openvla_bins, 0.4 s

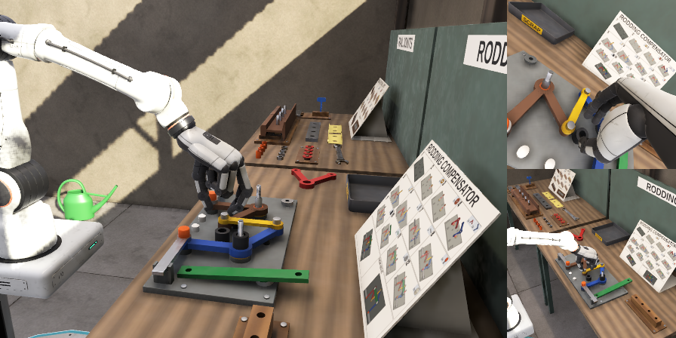R -77 83 989, -1 95 31, 98 7 -17, 37, tips 21 37 177, 34 95 178, 8 96 178, -14 60 82, -31 59 75. Base. Camera 1341, 2 -95 -31

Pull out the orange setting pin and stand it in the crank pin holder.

110 101 195 128 128 128 70 128 128 128 128 128 128 128 128 128 128 127 132 128 127 131 128 128 128
